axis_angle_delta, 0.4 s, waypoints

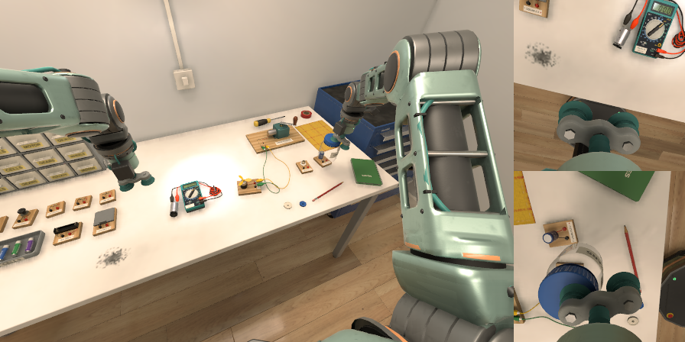R 595 -545 930, 6 1 -100, -98 -17 -6, 0. L 569 106 1011, 0 0 -100, 0 -100 0, 40. Camera 126 -30 1410, 66 -27 -70, -38 -93 0

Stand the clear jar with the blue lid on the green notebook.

right position: -5.5 -13.9 -2.1; rotation: -0.16 0.97 -0.17 2.5
left position: 0.0 0.0 0.0
